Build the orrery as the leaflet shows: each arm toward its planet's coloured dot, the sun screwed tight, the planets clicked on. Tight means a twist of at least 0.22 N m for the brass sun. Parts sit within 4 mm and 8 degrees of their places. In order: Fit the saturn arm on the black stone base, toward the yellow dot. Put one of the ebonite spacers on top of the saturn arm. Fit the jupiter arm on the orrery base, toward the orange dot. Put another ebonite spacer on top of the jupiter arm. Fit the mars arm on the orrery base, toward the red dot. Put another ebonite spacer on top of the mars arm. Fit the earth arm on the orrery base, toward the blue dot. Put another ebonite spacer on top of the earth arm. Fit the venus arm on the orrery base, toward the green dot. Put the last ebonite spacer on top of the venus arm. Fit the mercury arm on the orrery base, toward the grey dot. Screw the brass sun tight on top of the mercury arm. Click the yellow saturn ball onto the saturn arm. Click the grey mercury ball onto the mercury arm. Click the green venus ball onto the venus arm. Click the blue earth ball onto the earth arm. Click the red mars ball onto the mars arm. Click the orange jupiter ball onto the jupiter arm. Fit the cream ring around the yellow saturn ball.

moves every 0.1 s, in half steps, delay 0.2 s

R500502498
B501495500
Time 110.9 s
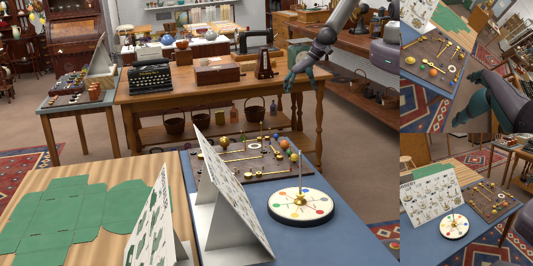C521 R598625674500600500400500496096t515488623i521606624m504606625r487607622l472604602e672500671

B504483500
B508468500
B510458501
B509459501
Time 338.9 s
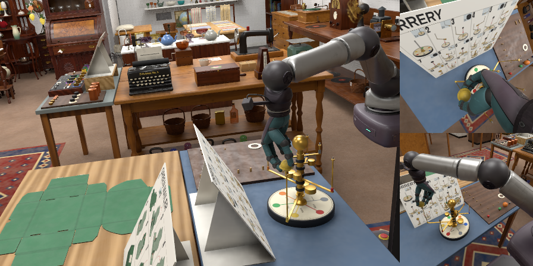C521 R547624498534580451458559569024t515526625i524564626m506565625r490543557l479542552e616561557

hold
R502502502
Rt502507498
hold
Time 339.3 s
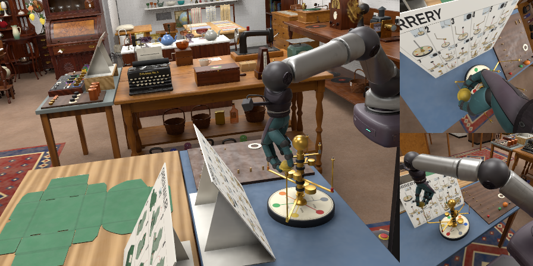C521 R547624498534580451458559569024t515526625i524564626m506565625r490543557l479542552e616561557

hold
hold
Rt501515496i499492497m500493497r500499501l500499501
Rt502526492i498487496m500487495
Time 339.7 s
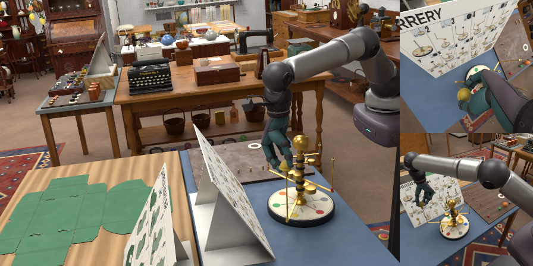C521 R547625498534580451458559569024t516526624i524565626m506565625r490543557l479542552e616561557

R502506504t503533487i497484494m500484493r500500499l500500499
R502512504
R502516502t503532487i497483494m499483493
R504520502m499484493r500501499
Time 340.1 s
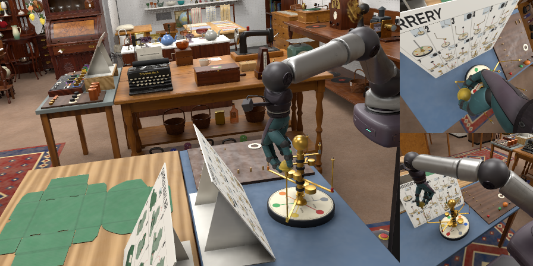C521 R547625498534580451458559569022t516527624i523563625m506564625r490542557l478541552e616561557

R504524502t503533487i498484495
R504524502
Ri498487495m500487495
R504520502500500498500t502535486i498489496m500489496
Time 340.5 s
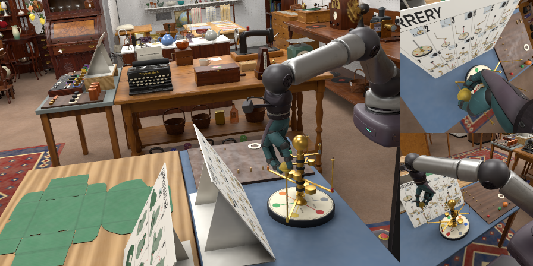C521 R546626498533580451458559569020t517525624i523560624m506561624r490543556l478541551e616561556

hold
hold
hold
hold
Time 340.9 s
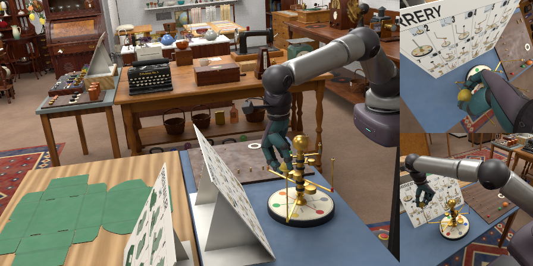C521 R546627498534580451458560568020t517525625i523559624m506561623r490543556l478541551e615561556

hold
R504518502t500536486i499491497m500491497
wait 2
R504508504t500536485m499490496
R504500506
R502496506
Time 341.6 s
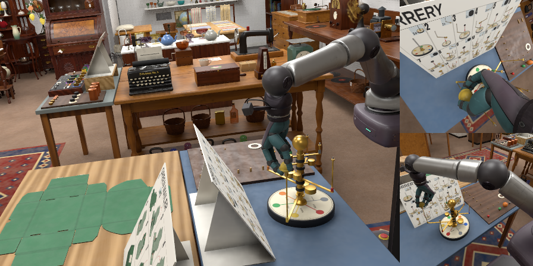C521 R546627497534580451458560568019t517526624i524559624m506561624r490543556l478541551e615561556

R505494508
R503492508
R503490508
Rt500532487i498489496m500486495
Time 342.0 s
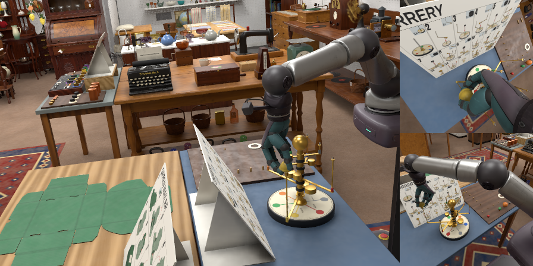C521 R547627497534580451458560569018t516528624i524560625m505563624r490543556l478541551e616561556

hold
hold
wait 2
Ri497487495m500485493
hold
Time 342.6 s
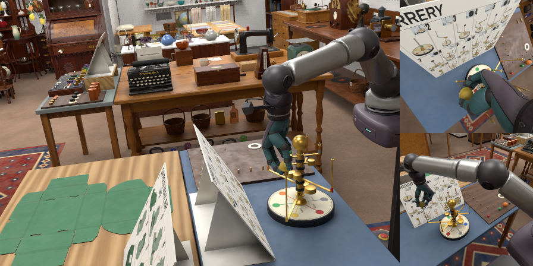C521 R547626497534580451459560569018t517530623i524562625m505564626r490543556l478541551e615561556

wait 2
Rt499516495i499493498m501492497
Rt500499500i500499500m500499500
Rt500498500i500502500m500502500
Rt499496500i500504500m499504500
Rt499492500i500510500m500510499r500499502l500499501
Rt498482500i499520499m500518499r500498504l500499504
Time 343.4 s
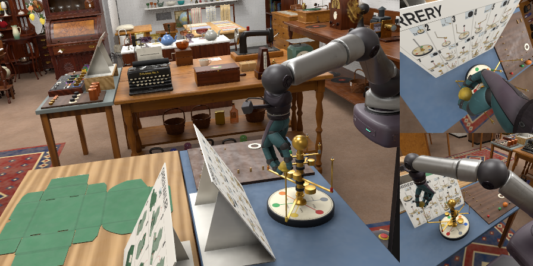C521 R547626498534580451459560569025t517526624i525565626m505566626r490543556l478541551e615561557

Rt498483499m501514499r500499504l500499503
Rt499491500i499509500l501498503
Rt500499500r500498504l501499504
Rm501500500r500498504l501499504
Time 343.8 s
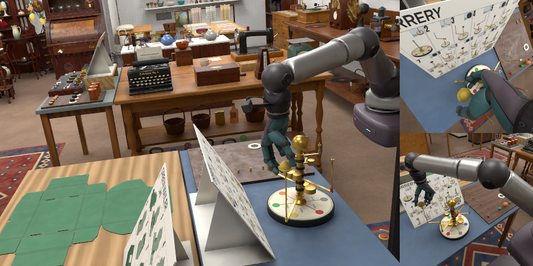C521 R546625498534580451459560569059t515509624i524584625m506582625r490542561l478540555e615561557

Rl500501503
Rr500500502l500500502
hold
Rr500501501
R504486502
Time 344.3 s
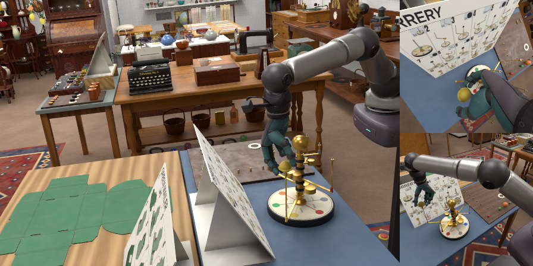C521 R546625498534580451459560569057t515511624i524583626m506582625r490540565l479539559e615561557

R504458502r500500501
R505436520502502500500
R510428551506506502500
R516440589510512501500
R522456621514516501500
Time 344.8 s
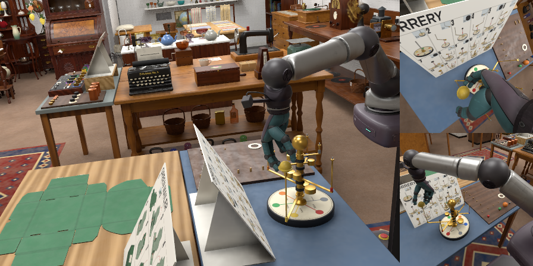C521 R547619499534580451459559569057t515511624i524583626m506582625r490540566l479539560e616558558

R528472638518518501500
R528482648520520501500
R528486650520520499500
R529488652520520499500e549446541
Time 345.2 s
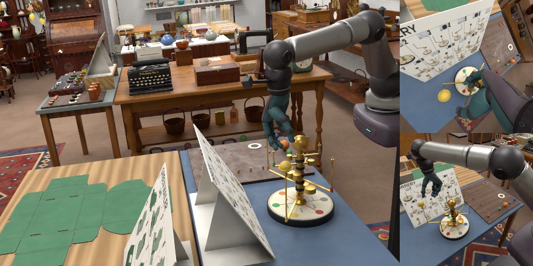C521 R549612516529584455465554577057t515511624i524583626m506582625r490540566l479539560e625546565

R529490652520520499500
R529492652522520498500
R529498652522518496500
R527504653522518496500
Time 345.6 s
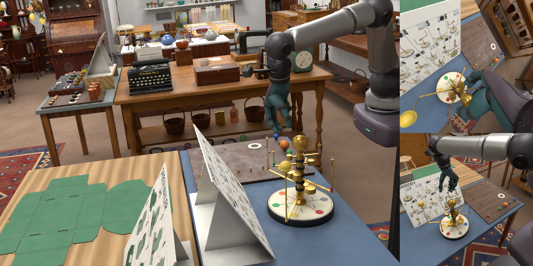C521 R553611540525588460474546585057t515511624i524583626m506582625r490540566l479539560e632537572

R526514651520518495500
R526522651520518495500
R526530649520518495500
R526538647520518495500
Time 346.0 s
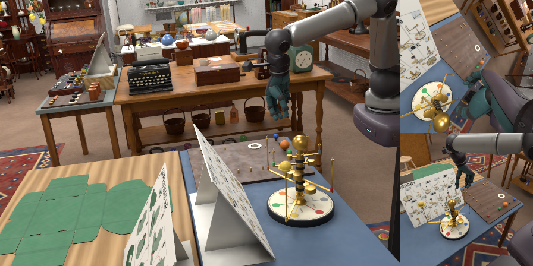C521 R557612567523592469485535592057t515511624i524583626m506582625r490540566l479539560e636533578

R526548645518518495500
R526556641518516495500
R523564637518516493500
R523572633518516493500
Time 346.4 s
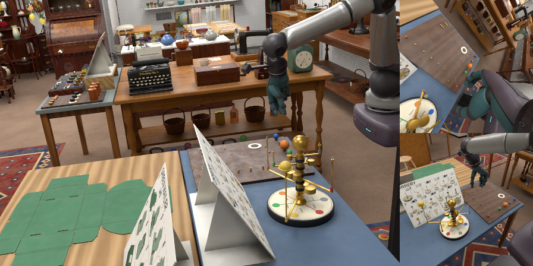C521 R561619589523594475495527596057t515511624i524583626m506582625r490540566l479539560e636531582

R523578631516516493500
R523584629516514493500
R523586627516514493500
R523586627516514493500e433540487
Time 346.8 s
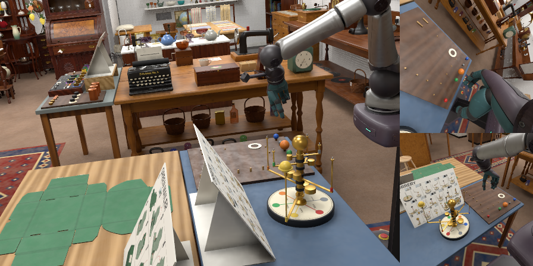C521 R564628607525595481503519598057t515511624i524583626m506582625r490540566l479539560e630533581

R523586627514514493500
R521586627514514493500
R521588627514514493500
R521588627514512493500
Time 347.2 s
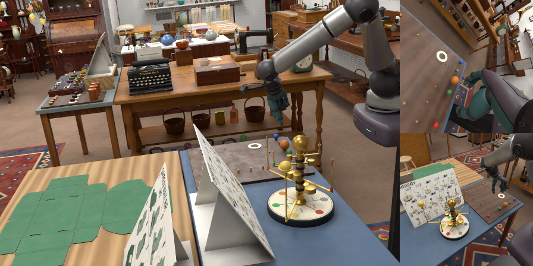C521 R567642627528595486511511599057t515511624i524583626m506582625r490540566l479539560e619540580

R522588623514512493500
R522590617512512493500
R517588595510510493500
R512580563
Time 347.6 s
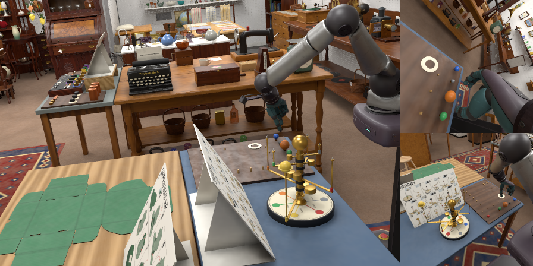C521 R570655647531595491518504598057t515511624i524583626m506582625r490540566l479539560e604550583

R506562532
R505538512
hold
R502508502
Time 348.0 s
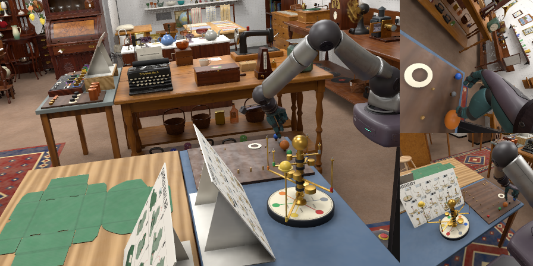C521 R571667657533594492522500598057t515511624i524583626m506582625r490540566l479539560e596559585

hold
hold
hold
hold
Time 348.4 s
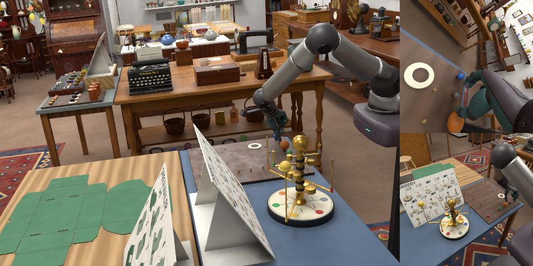C521 R571669657533594493522500598057t515511624i524583626m506582625r490540566l479539560e595559585

hold
R500502500
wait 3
R502518500t500506500i500494500m500494500
R502534500t500512500i500488500m500488500
R502544500t500512500i500488500m500488500
R502544502t500511500i500494499m500493500
R502532502t500502500i500495500m500495500
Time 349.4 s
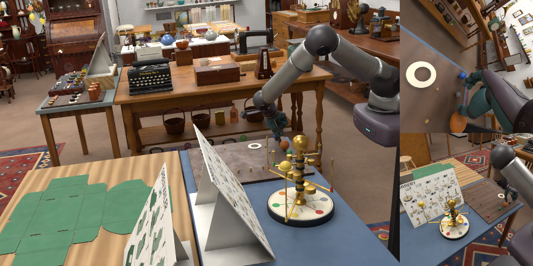C521 R571672656533594493522500598037t515520624i524572626m506572625r490540566l479539560e593562585

Rt500502500
Ri500499500m500499500
Rt501513497i499495498m500494498r500501498l500500498
Rt500503500i499497500m500498500r499500500l501500500
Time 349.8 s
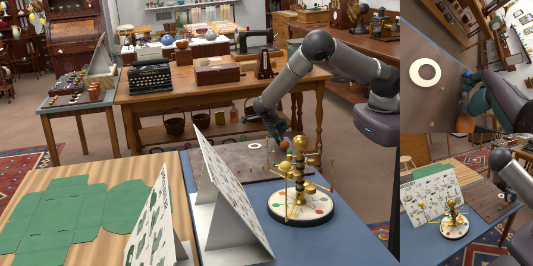C521 R571676656533594493522500598029t515524624i524568626m506568625r490540566l479539560e592564585

Rt500511498i499493499m500494499r500500498l500500498
Rt499499501i500498501m500497501r500500501l500500501
Rt499501501i501497500
Rt499499502i501498501m500497501
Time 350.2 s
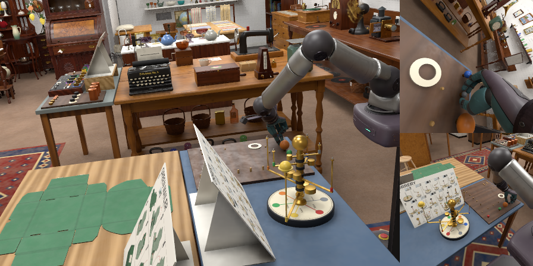C521 R571676656533594493522500598014t516534623i523562625m506562624r490540565l478539558e592564585

Rt500502501i500496500m500496500
Rt500504500i500495500m500495500
Rt500506500i500495500m500495500
Rt500501500i500497500m500501500
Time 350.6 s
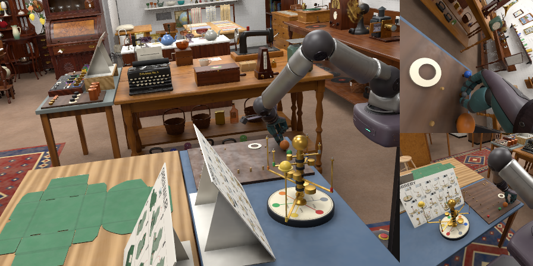C521 R571676656533594493522500598011t515533625i524559625m506559625r490540566l478539560e592564585

Rt501505498i499499499m500498498r500500499
R500500500t501508497i499498499m499497498r500500497l501500497
R500492502t501507498
R500476500t500504499m500498499r500500497
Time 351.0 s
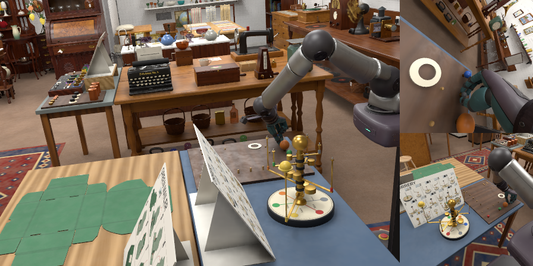C521 R571676656533594493522500598009t515535624i524559625m506558625r490540565l479539559e592564585

R497452490r500500497l500500498
R492432474500496500500l500501498
R482426441500490500500r500501498
R470430408500484498500
